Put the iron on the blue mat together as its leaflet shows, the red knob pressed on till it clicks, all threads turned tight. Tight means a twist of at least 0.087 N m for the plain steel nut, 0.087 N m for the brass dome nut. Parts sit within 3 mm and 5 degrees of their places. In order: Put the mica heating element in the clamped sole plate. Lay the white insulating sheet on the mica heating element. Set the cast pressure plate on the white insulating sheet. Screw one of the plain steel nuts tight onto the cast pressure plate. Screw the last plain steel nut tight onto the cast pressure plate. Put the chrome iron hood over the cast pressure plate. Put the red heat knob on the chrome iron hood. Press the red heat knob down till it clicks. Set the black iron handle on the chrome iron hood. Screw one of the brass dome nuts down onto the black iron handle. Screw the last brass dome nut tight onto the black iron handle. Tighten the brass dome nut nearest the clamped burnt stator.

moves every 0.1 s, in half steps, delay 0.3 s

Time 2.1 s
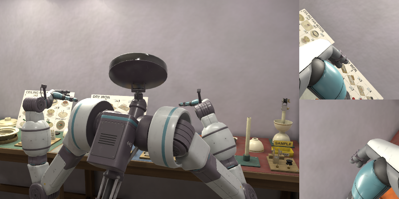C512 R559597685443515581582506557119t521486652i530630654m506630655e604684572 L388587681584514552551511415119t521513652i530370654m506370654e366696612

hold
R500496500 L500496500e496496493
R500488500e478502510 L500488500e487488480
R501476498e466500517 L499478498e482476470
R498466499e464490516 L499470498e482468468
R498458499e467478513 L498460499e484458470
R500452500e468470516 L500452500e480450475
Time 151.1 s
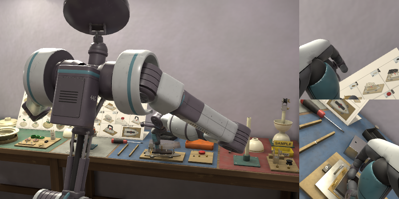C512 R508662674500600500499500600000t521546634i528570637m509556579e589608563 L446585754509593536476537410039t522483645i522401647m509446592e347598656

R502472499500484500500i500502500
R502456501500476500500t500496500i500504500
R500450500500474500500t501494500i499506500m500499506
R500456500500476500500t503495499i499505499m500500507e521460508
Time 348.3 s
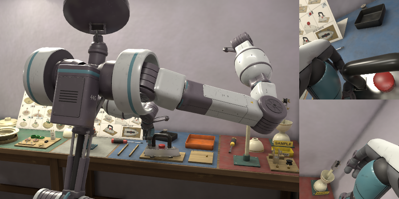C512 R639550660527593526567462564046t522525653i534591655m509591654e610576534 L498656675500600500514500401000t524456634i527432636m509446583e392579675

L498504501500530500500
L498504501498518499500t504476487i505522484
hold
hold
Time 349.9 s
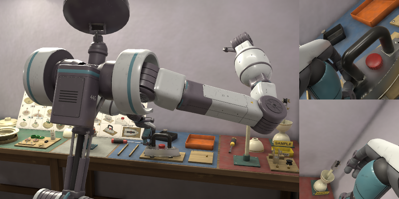C512 R639550660527593526567462564046t522525653i534591655m509591654e610576534 L498656675500600500455500411000t524456634i528432636m509445580e377569677

L497504503500524500500t505470481i507528477m500500499
L497504503501530498500
L497504503501532498500t505469480i507529476e475480499
L497504503500530500500
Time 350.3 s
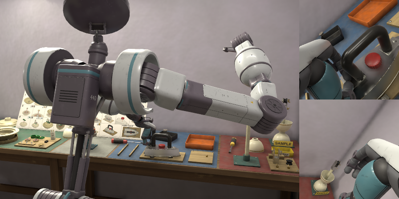C512 R639550660527593526567462564046t522525653i534591655m509591654e610576534 L499656675500600500445500417000t524456634i528432637m509445579e376567677

L496504505500528500500
L496504505500518500500
hold
hold
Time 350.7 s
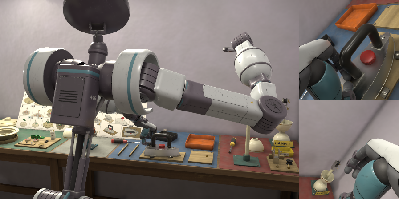C512 R639550660527593526567462564046t522525653i534591655m509591654e610576534 L499656675500600500429500429000t524456634i527432637m509445579e372563677

hold
L494502505500498500500t504476486i505523483
L494500505500496500500t501491496i502509495
L494500505500496500500t500501500i500500499
L494500505500490500500i500499500
L495502503500460500500t499502500e519524499
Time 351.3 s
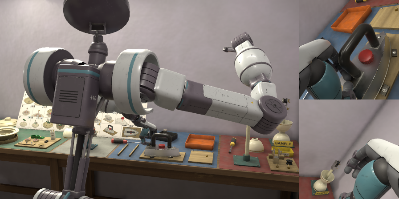C512 R639550660527593526567462564046t522525653i534591655m509591654e610576534 L499656675500600500428500431000t524456634i528432637m509445579e372563677

L499502498501428498500i500498500e546544501
L502500494500412500500t500504500i499496500
L502500494502410501500t500505500i499492500m500501504e580552499
L502500494503410503500t500503499i499494499m500501508
